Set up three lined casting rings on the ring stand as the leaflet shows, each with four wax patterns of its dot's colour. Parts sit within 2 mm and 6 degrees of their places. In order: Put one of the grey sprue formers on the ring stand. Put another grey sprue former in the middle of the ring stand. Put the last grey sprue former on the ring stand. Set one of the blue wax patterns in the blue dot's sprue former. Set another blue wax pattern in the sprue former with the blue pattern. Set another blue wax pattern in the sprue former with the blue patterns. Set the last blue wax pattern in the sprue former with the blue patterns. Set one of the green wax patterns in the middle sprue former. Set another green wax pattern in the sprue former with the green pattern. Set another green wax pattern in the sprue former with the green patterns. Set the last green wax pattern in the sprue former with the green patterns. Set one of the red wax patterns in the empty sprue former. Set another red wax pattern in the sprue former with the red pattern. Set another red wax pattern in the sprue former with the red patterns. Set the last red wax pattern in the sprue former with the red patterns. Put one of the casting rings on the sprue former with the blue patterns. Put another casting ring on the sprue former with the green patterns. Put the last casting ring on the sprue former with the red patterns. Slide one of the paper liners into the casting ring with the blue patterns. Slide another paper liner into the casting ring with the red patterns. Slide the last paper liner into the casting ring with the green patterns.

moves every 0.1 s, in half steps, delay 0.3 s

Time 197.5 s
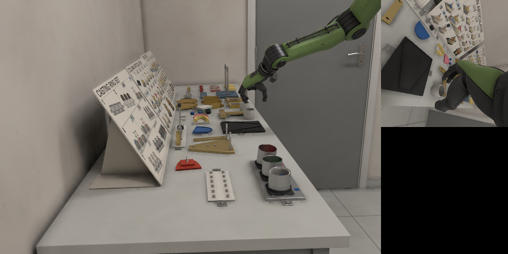C517 R556574595525586545411502545058t515510624i524583625m506584625r490540566e635504564

R495528532493510509500
R502520510
hold
hold
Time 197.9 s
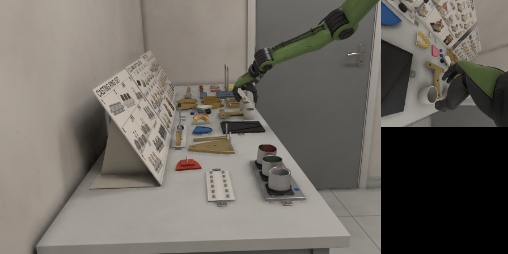C517 R552579609524590538419497559058t515510624i524583625m506584625r490540566e626504561

hold
R507520502497498499500
R514540503496498499500
R512546504493498498500
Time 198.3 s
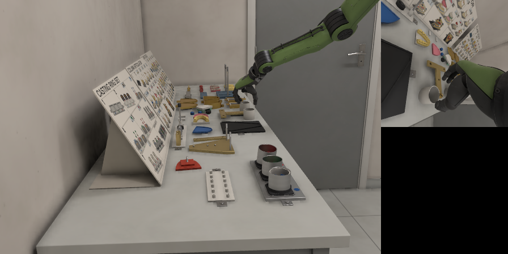C517 R552580610523590537419497559058t515510624i524583625m506584625r490540566e626504560

R503538503
R500524500496500499500
hold
hold
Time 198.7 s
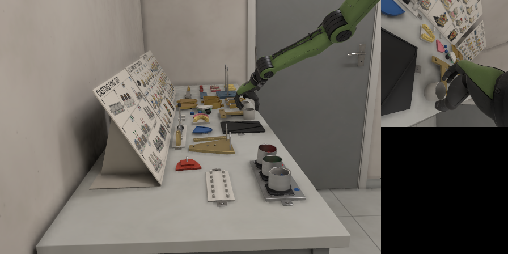C517 R554588610524591534418500558058t515510624i524583625m506584625r490540566e622506557

hold
hold
hold
hold
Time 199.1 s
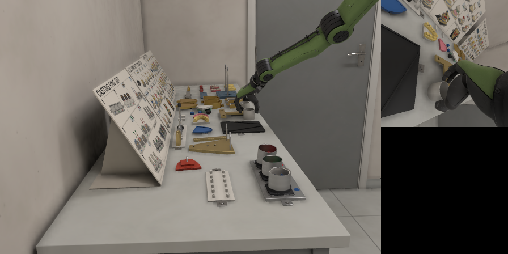C517 R554590610524591533418500558058t515510624i524583625m506584625r490540566e621506556

hold
R502498499t500505500i500495500m500495500
hold
Rt500505500i500495500
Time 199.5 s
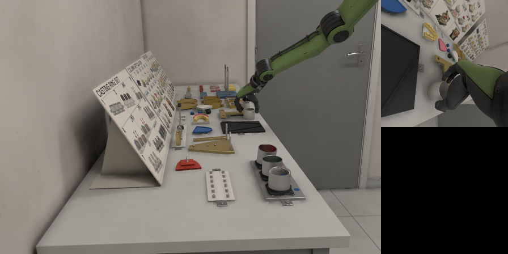C517 R554590610524591533418500558058t515510624i524583625m506584625r490540566e621506556

Rt500504500i500495500m500495500
Rt500504500i500495500
Rt500504500i500495500m500496500
Rt500499500i499500500m500496500
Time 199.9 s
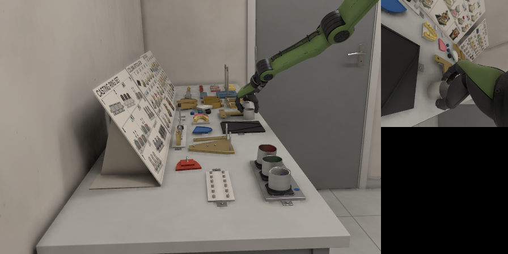C517 R555589610524591533418500558048t515515624i524578625m506578625r490540566e621506556

Ri500501500m500496500
Rt500503500i500498500m500499500
Rt500510499i500496500m500499500r500501498
R500490500500508500500r500500497
R498472501500522500500i499496499m500497499
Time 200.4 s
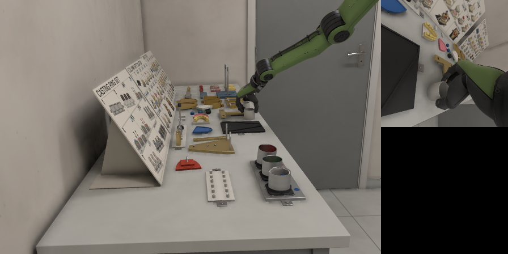C517 R555589610524591533418500558045t515515625i524576625m506574625r490540566e621506556

R496450501500536500500t501508499i499494499m500496499r500500497
R496436501500550500500r500500497
R496432489502546493500
R493434462502522482500r500500497
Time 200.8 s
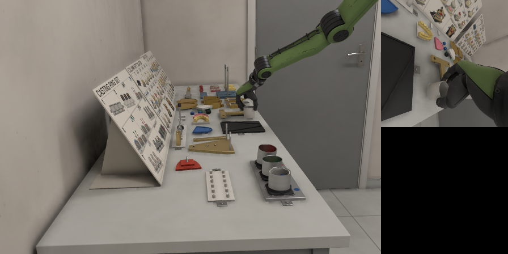C517 R554584610528591530428500569042t515517624i524575625m506575625r490540563e621505557

R491446433499494475500
R492464407496472472500
R493480394493460475500i500495499r500501499
R493490388492456479500
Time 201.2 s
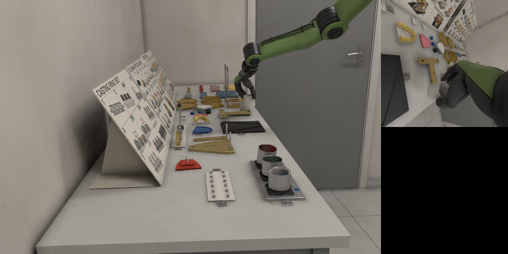C517 R553572605540588524443504582042t515517624i524574625m506574625r490540560e617503557

R493494388492454484500
R492496386491452488500r500501499
R493496388491452493500
R495496387490450495500
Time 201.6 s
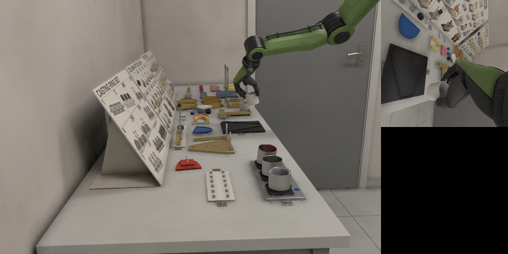C517 R552567580545582534421519559042t515517624i524574625m506574625r490541558e622509553

R494498385489450498500
R497498386488452502500
R495498387489454504500
R498500388489454504500
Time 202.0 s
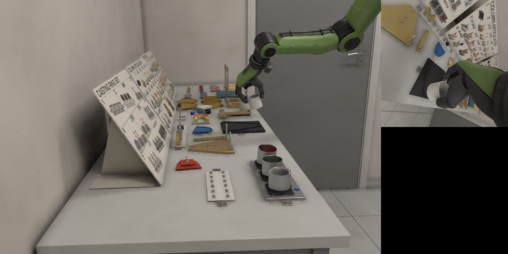C517 R551566560536583543408525530042t515517624i524574625m506574625r490542557e627513550

R496500389488456507500
R498500388488458509500
R498500390489458510500
R498500390490460512500
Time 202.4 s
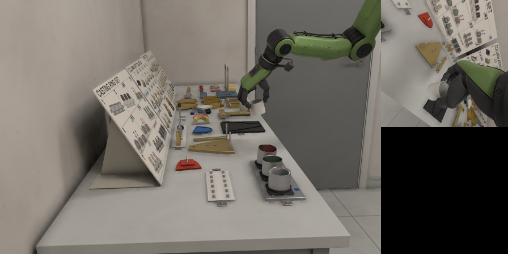C517 R549565534515588545403522490042t515517624i524574625m506574625r490542557e634521539

R498502390490462512500
R498502390491464512500
R498504390491464512500
R496506391493466511500
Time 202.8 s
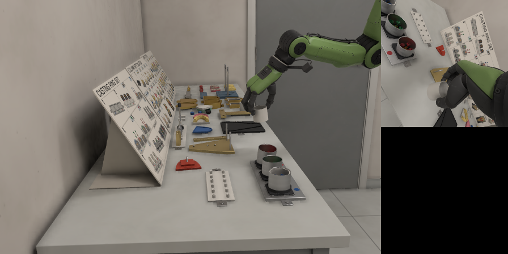C517 R548565511495591540409512460042t515517624i524574625m506574625r490542557e640526526

R498512394493470511500
R497518399495472510500
R498526420498478507500
R499532451499486504500
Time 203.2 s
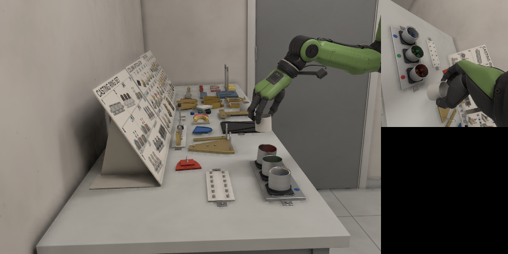C517 R546566488478592532421503439042t515517624i524574625m506574625r490542557e643530510

R501528478
R502514493500498500500
hold
hold
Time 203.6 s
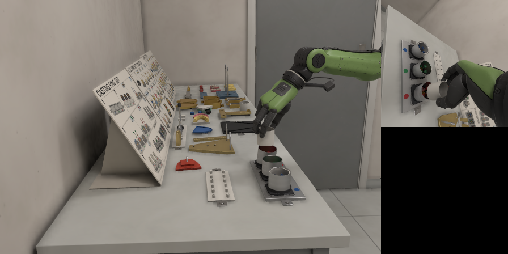C517 R546572476471591529429500430042t515517624i524574625m506574625r490542557e645530502

hold
hold
R499502498
hold
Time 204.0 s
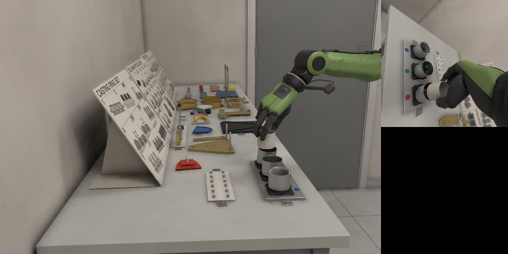C517 R546573476471591529429500430042t515517624i524574625m506574625r490542557e645530501

hold
hold
R504504501505492507500
R507508502509486514500
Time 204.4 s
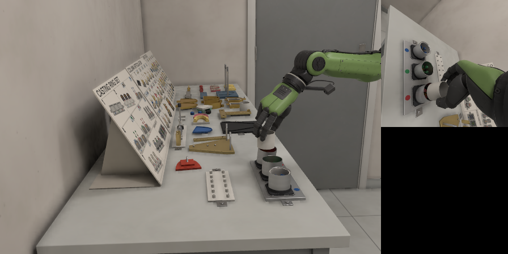C517 R546573476471591529429500430042t515517624i524574625m506574625r490542557e645530501

R507508502509488512500
R504506501506492504500
R501504497503496501500
R499504498
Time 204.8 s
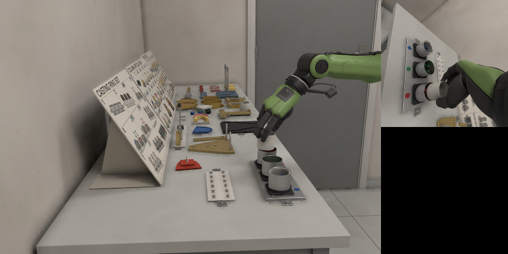C517 R546574476464588531434499425042t515517624i524574625m506574625r490542557e648530501

R501504497
R503502497
R502502499494506496500
R497502503491514493500
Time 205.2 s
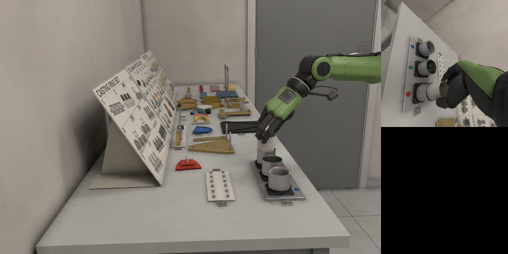C517 R547575476463587531435500424042t515517624i524574625m506574625r490542557e648530501

R493504505491514493500
R492506503494510494500
hold
hold
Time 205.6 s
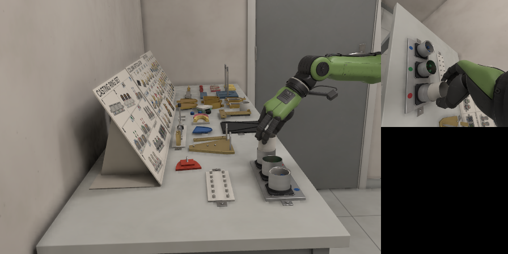C517 R546576476468590529430498429042t515517624i524574625m506574625r490542557e647530502

hold
R500512500
R500522500
R500524500
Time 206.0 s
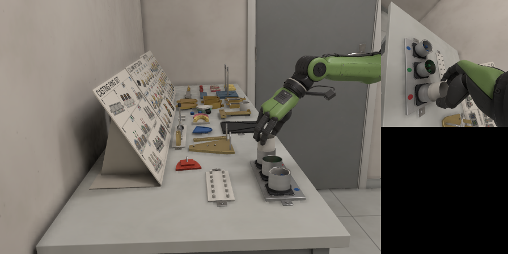C517 R546576476470591529429498430042t515517624i524574625m506574625r490542557e646530502

R500520500
R500512500
hold
hold
